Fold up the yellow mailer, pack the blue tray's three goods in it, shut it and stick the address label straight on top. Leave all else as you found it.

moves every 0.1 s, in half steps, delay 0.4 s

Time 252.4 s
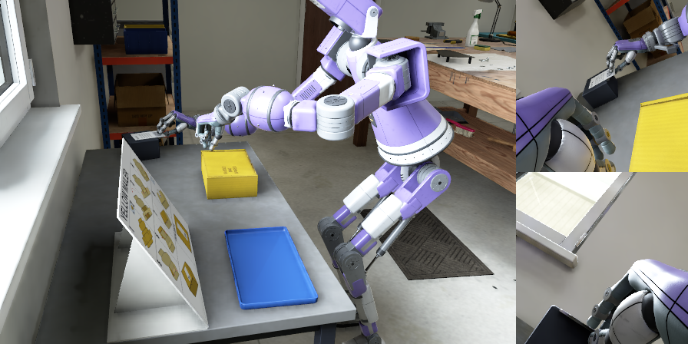C522 R411641691424550459456413477000t515538625i525553626m507554625r490541559e527623709 L464623609485598514569520431005t515463624i524443625m506443625r490460566e549580545

R522404502500502498500e529514540
R537412487504502493500e537516548
R554444466507504485500e543524529
R565468450508506479500
R575480439509508473500
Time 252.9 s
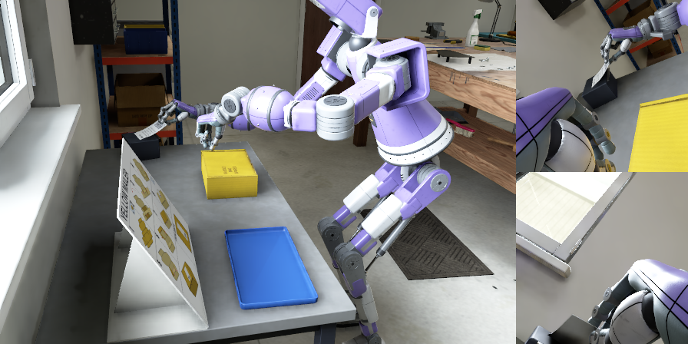C522 R413628692424551459455414476000t515540624i524551625m506553625r490541559e531626710 L465623609485598514569521430005t515463624i524443625m506443625r490460566e549580545

R583488433512510470500e539532447
R585494433512512468500e531524455
R585496433514512468500e522514480
R588496434511512476500e521510498
R586496433507512487500e526510505
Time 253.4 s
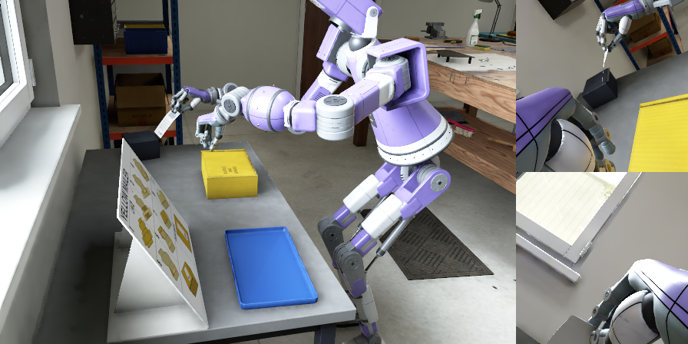C522 R429617681432566467440425473000t515540624i524551625m506553625r490541559e541632714 L465623609486598514569520430005t515463624i524443625m506443625r490460566e549580545

R589500432502512500500e541516508
R591502432497512514500e558520507
R593502431494510521500e571522502
R593502431493510525500e576520495
R591502432493510527500e573516490
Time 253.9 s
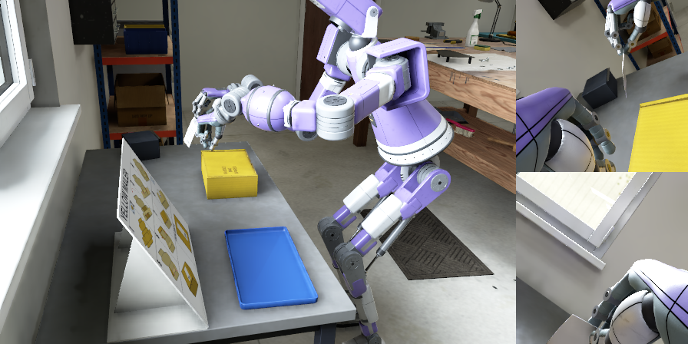C522 R452617664443580481424440474000t515540624i524551625m506553625r490541559e549637709 L465623609486598514569520430005t515463624i524443625m506443625r490460566e549580545

R588504434493510527500e567514489
R574510437492510531500e557508491
R557518438493508535500e540504496
R534528443492502539500e509500506
R518532451493500537500e477498514
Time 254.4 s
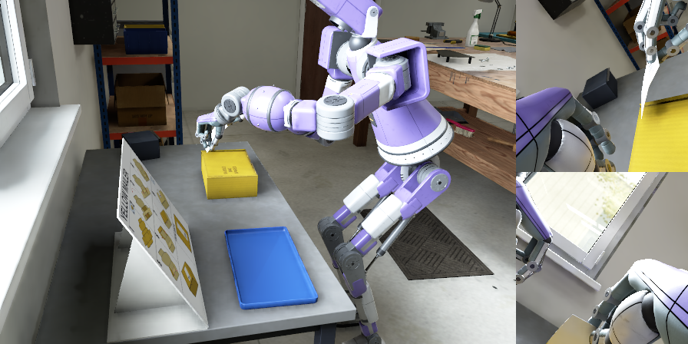C522 R475617646427566483435425485000t515540624i524551625m506553625r490541559e566642708 L465624609486598514569520431005t515463624i524443625m506443625r490460566e549580545

R510528459493498533500e458494514
R508518471495500526500e464494505
R503510484497500514500
hold
hold
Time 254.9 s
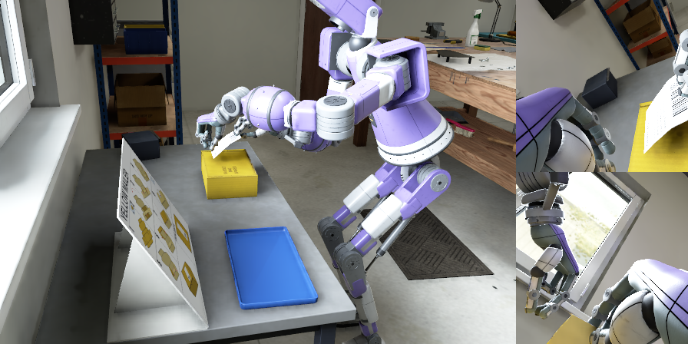C522 R486622631410540483461408493000t515540624i524551625m506553625r490541559e573643708 L465623609485598514569520430005t515463624i524443625m506443625r490460566e549580545

R500500502500500500500
hold
hold
R500506500498502498500 L500504508
R498514500497502495500 L503510517
R498522498493504493500 L504518529500502500500
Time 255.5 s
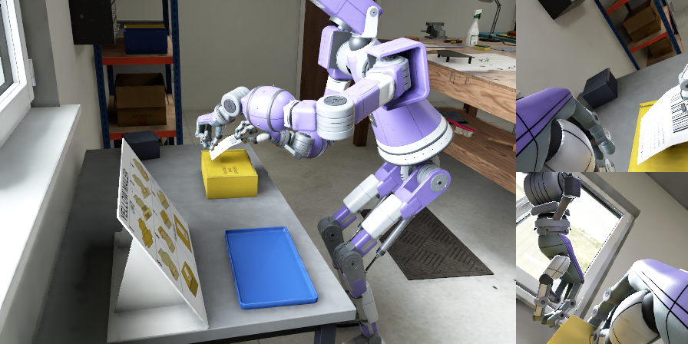C522 R487623629407531482470405494000t515540624i524551625m506553625r490541559e568642708 L465623609485598514569520431005t515463624i524443625m506443625r490460566e549580545

R500528500494506491500 L503522537500504500500
R504532501496504489500 L504524542
R508532502501502486500 L502526541500502500500
R510528502503500486500 L504526544500504500500
R510526502503500486500t503506498m500499500 L504524540
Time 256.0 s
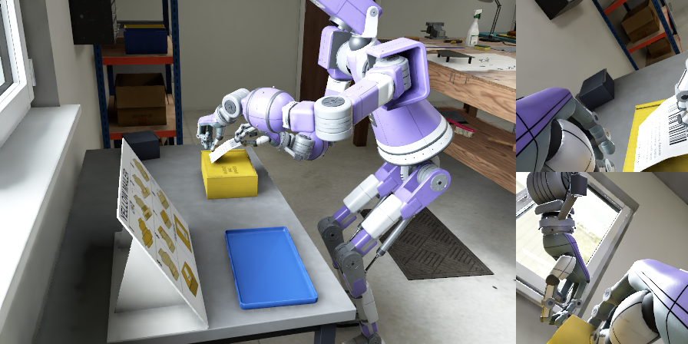C522 R486626628407534483466406498000t515540624i524551625m506553625r490541559e569642707 L465626613486598515568520430005t515463624i524443625m506443625r490460566e548581546

R506522501502500488500 L504520533
R504516499502500490500 L502514523502502500500
L502512513
R502502500 L501512504
L502516500
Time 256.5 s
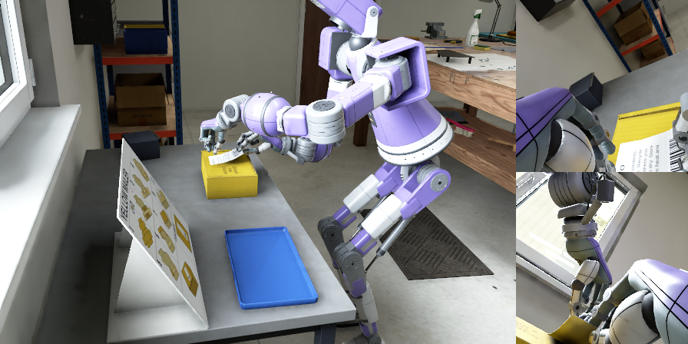C522 R488635629412544485455411498000t515540624i524551625m506553625r490541559e573643706 L466632624486598515567520428005t515463624i524443625m506443625r490460566e544585550

L500520498
L502522500e498500502
L502522500e498500502
L502516500e500506502
L502516500
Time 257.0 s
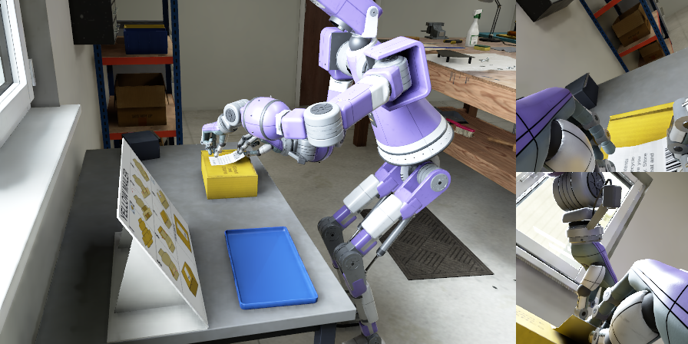C522 R489636629413547485453412497000t516540624i524551625m506553625r490541559e575643705 L466636626486598516566521428005t515463624i524443625m506443625r490460566e544587552

L500516500498502500500
L500516500t500502501
Rt501505499m500497499 Lt500503501
hold
Rt501504499i499498499m500498499 Lt500504502
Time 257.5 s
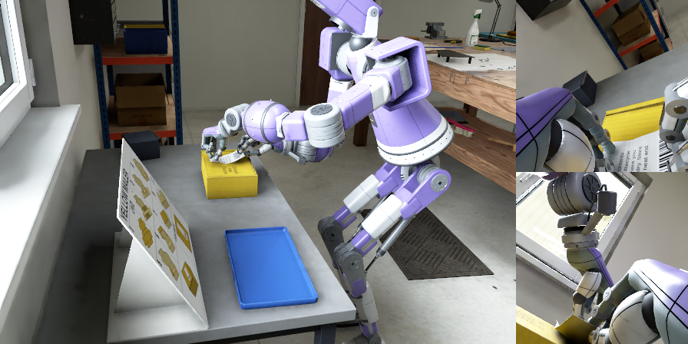C522 R489636629413547485453412497000t516540624i524551625m506553625r490541559e574643705 L467639626486598516566521428003t515461623i524443625m506443625r490460566e544588552

R500500500t500501500i500499500m500500499
R500498500t500500499i500501500m500501500 Lt500505502
R502494500t500499500i500501500m500502500
R502492500t500498499i500502499m500503500 Lt499506501
R504492501t500498500i500503500m500503500
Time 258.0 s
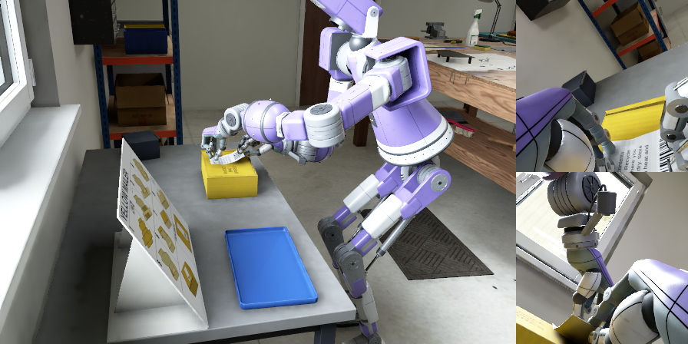C522 R489636629413547485453412497000t515540624i524551625m506553625r490541559e575643705 L467639626486598515565521427003t515461624i524443625m506443625r490460566e544588552

R504494501t500495499i500508500m500507500r500500501
R506494501t500493499i500509500m500507500r500499504 Lt499506502
R506496501t500494499i500507500r500499505
R508496502t500496499r500499505 Lt499507502
hold
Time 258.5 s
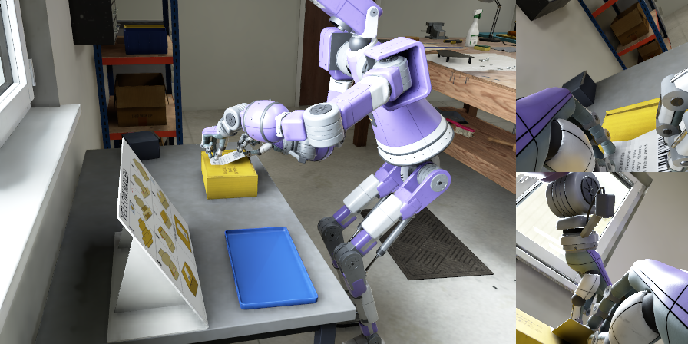C522 R489635629413547485453412497005t515535625i524554625m506556625r490541559e575643705 L466639626486598516565521427003t516462624i524443625m506443625r490460566e544588552

R508496500 Lt498507502
R508496500t499501500
Rt499502500 Lt498507502
R506498501t499503500 Lt498508501
Rt500504500
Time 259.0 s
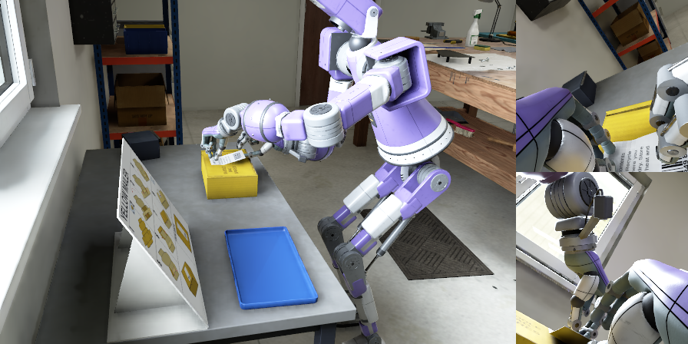C522 R490634629413547485453412497021t516527624i524562625m506563625r490540565e575643706 L466638626486598516565521427004t516462624i524443625m506443625r490460566e544588552

hold
hold
Lt499509502
hold
hold
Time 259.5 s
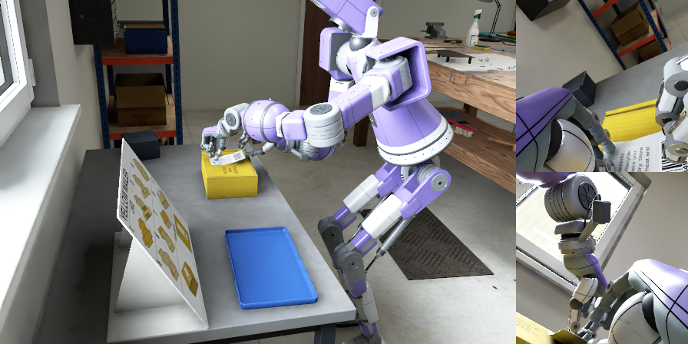C522 R491634629413547485453412497017t515530624i524562625m506563625r490540565e576643706 L467639626486598516565521427004t515462624i524443625m506443625r490460566e544588552

hold
R504500501
R510500502
R526502505 Lt499509503
R539506508501500496500 Lt499510503
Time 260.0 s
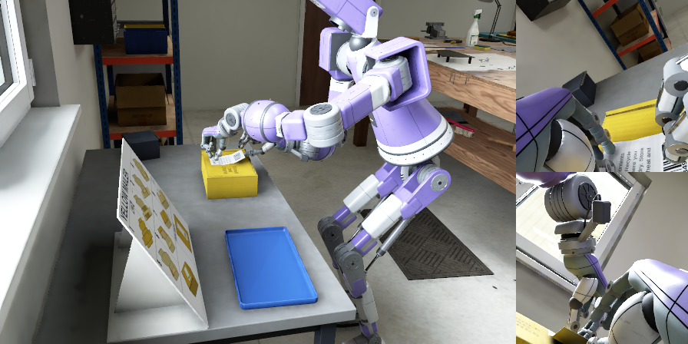C522 R491634629413547485453412497016t515531624i524562625m506563625r490540565e576643706 L466639626486598516565521427004t515463624i524443625m506443625r490460566e544588552

R538520512505498485500 L502510498
R532538514509496473500 L500504498
R524548513510494467500e525496519 L493498496500496500500
R520548512510494467500 L485494495500494500500
R509542508509496475500 L479498494500492500500
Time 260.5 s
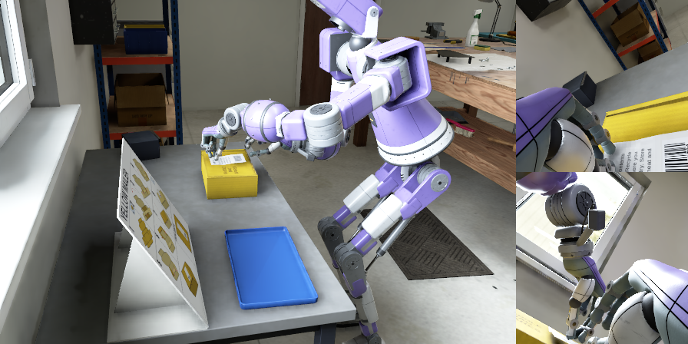C522 R496634630414548485452412497016t515531624i524562625m506563625r490540565e580643707 L466638626486598516565521427004t515463624i524443625m506443625r490460566e543588552

R495534503505498485500 L478506496500494500500t499502500
R488524500 L486514497t499496499
R488514498 L496518499t499494498
R492508498 L508518502500502500500t498493498
R494506499 L516516503500504500500t499495498
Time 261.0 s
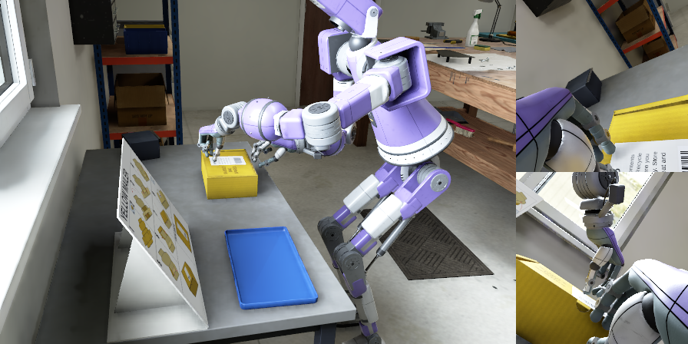C522 R503646633429569487432428487016t515531624i524562625m506563625r490540565e586642711 L463637626486598515568521430013t515472627i524443625m506443625r490460566e543587553

L527514505500508500500t500497499
Rm500503501 L537514509500510500500t503498500
Rm500503502 L543510510500512500500t503501501
Rm500504502 L543510508500512498500t504504501
L542508506500512498500t503506502
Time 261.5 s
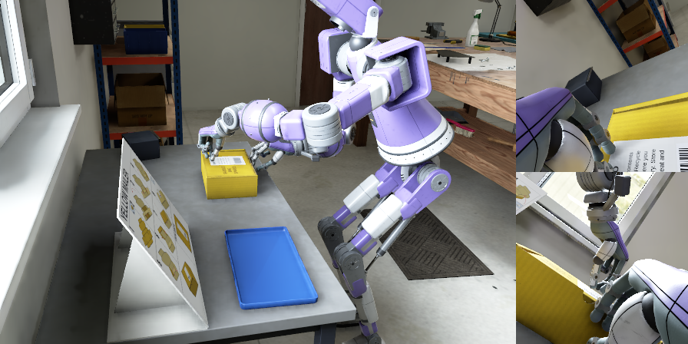C522 R501649633430570487431429487015t515531624i524562625m506560624r490540565e585642711 L464638626485598515568521429004t512463623i524443625m506443625r490460566e543588553

L541508508500512498500t503507502
Rm501505502 L541508508500512498500t503508503e515496485
L543508508500512498500t503508503
L544508507500512500500t503509503
Rm500505502 L542510506498512498500t502509502
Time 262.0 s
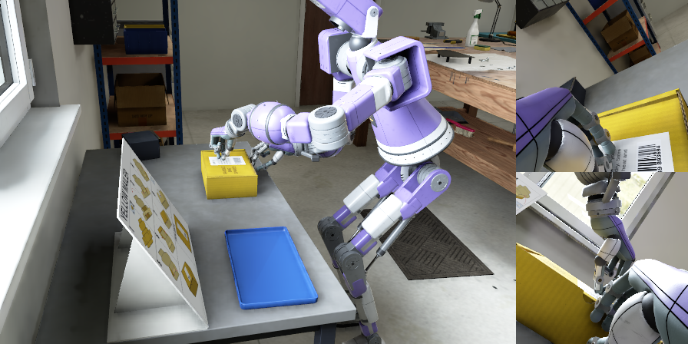C522 R501649633430570487431429487015t515531624i524562625m506561625r490540565e585642711 L473639628486598516561521424000t514458622i524443625m506443625r490460566e547589550

L536510505498510498500t502509502
Rm500506501 L527510505500508498500
L516510503t502509502
Lt502509502
Lt502509503
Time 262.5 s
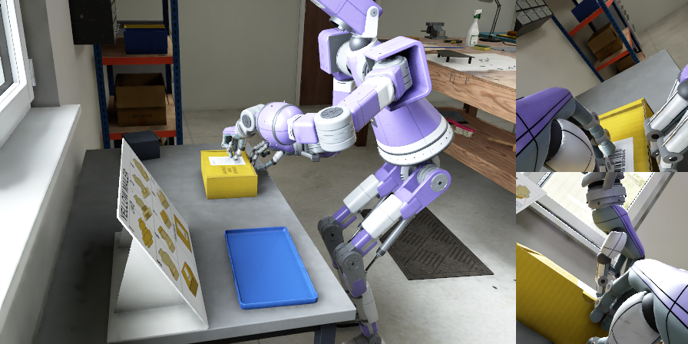C522 R501649633430570487431429487015t515531624i524562625m506561625r490540565e585642711 L484639630488598517552521417003t515461624i524443625m506443625r490460566e550588547

hold
L504512499
Rm500506502
hold
hold
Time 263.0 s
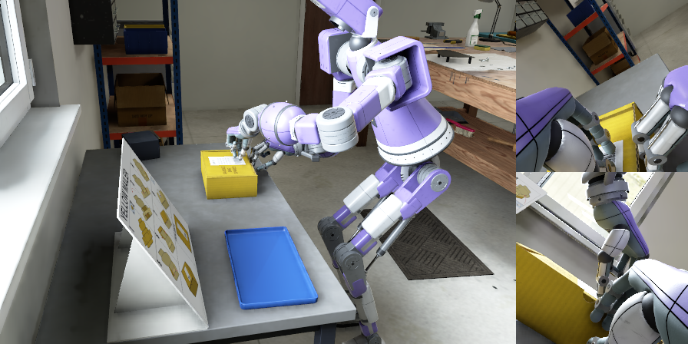C522 R502649633430571487431429487016t515531624i524562625m506562625r490540565e585642711 L486639630488598518550522416005t515463624i524443625m506443625r490460566e551588546

hold
R506498501t500496501i500504501m501509502 L502492498t501510501i500498500m500497500
R515494505t500491500i500510500m501516501 L504472493t501517501i500492500m500492500
R524486513500496500500t500486500i500514500m500522499 L511456465t500521499i500487500m500487500
R526480523500492500500t500486500i500514500m500513499 L521456435t499513498i500483500m500484500
R514476531500486500500m499503499 L527462414t498509498i500484500m500484500
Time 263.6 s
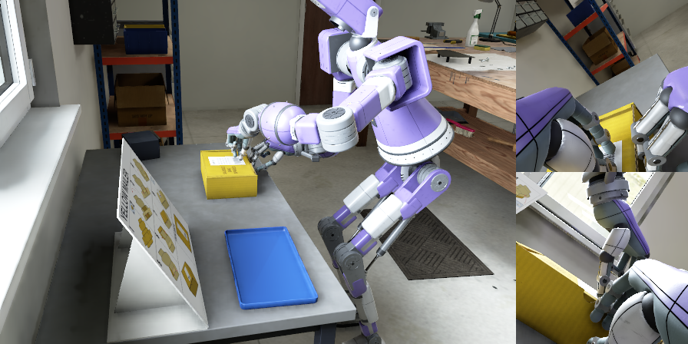C522 R502649633430571487431429487016t515531624i524562625m506563625r490540565e585642711 L487639630489598518550522416005t516463625i524443625m506443625r490460566e551588546

R499474536500484500500m500497500e479484567 L529470406t499503499e568470454
R488470538500482500500 L529476404e569468459
R488470538500482500500 L528476408
R488470538500482500500m500499500 L529476404
R491472537500482500500 L528476408
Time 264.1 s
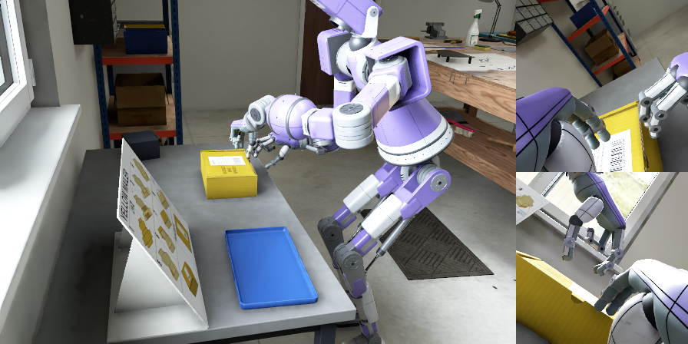C522 R506645638432571482431429482051t515515624i524579626m506582626r490540565e588641718 L491629616489598518550521416047t516486624i524423625m506423625r490460566e559583538

R490478531500486500500 L523480423
R494484521500490500500 L517486446
R496492511 L510494471
R499496504 L502498488
hold
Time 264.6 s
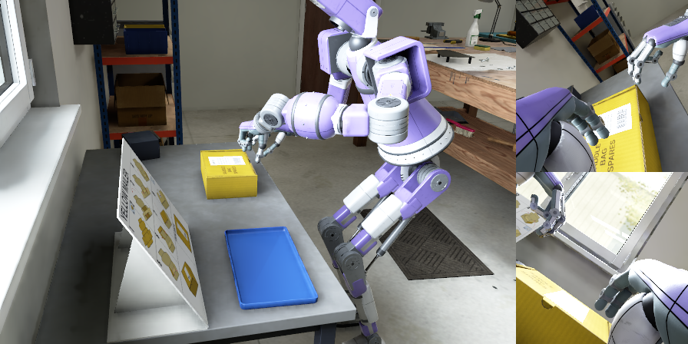C522 R504638647435571472435429472051t515514625i524580626m507580626r490540565e579634737 L498624594489598518550522416051t515486624i524420625m506420625r490460566e578577529

hold
hold
hold
hold
hold
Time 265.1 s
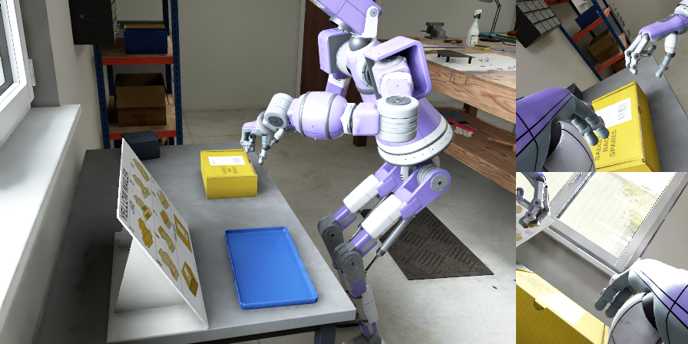C522 R503635650436571469436429469051t515514625i524580626m507580626r490540565e577631742 L500622587489598518550521416051t515486624i524420625m506420625r490460566e583575528

hold
hold
hold
hold
hold
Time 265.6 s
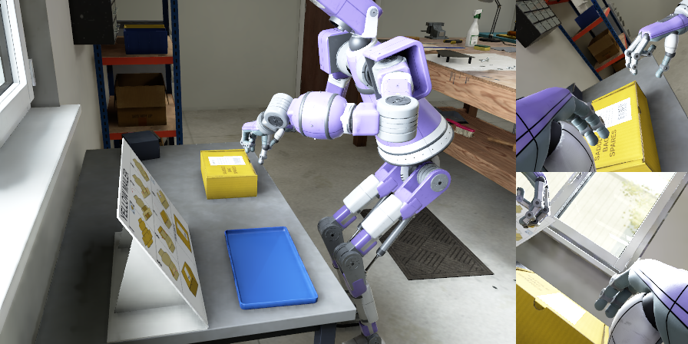C522 R503636650436571469436429470051t515514625i524580626m507580626r490540565e577631742 L500622587489598518550521416051t515486624i524420625m506420625r490460566e583575528

hold
hold
hold
hold
hold
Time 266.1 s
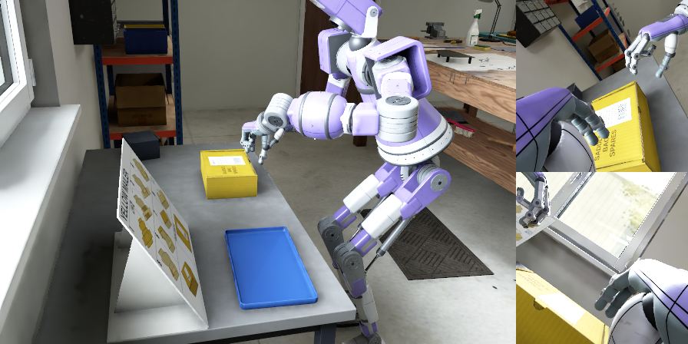C522 R503636650436571469436429470051t515514625i524580626m507580626r490540565e577631742 L500622587489598518550521416051t515486624i524420625m506420625r490460566e583575528

done
